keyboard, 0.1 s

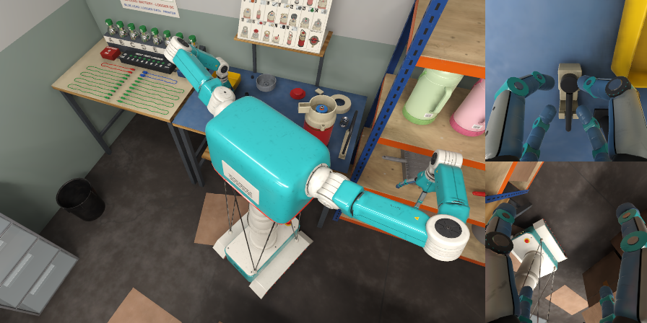R 598 1038 535, 1 100 -1, -48 0 -88, 126, tips 0 -72 124, 72 0 123, 0 73 123, -73 0 123. L -175 1187 1257, 0 100 -1, -39 1 92, 38, tips 0 26 123, 26 0 123, 0 -26 123, -26 0 123. Base. Camera 2019, -5 82 56, 100 6 0

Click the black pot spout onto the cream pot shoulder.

L> d1 x1
